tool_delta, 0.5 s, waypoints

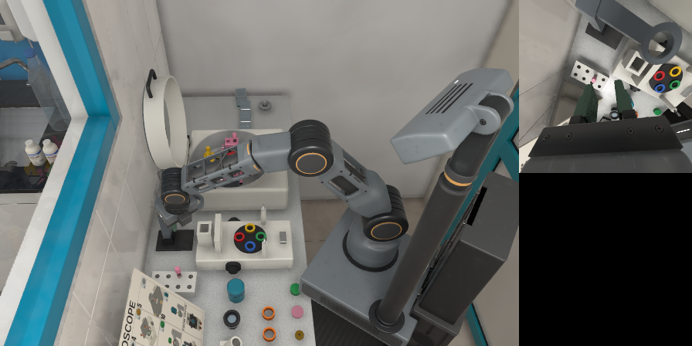R -230 983 700, -12 98 16, 78 -1 63, 30. Base. Camera 1228, 0 75 67, 100 0 0

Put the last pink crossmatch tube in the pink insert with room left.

R458446594503500489500 B500500500
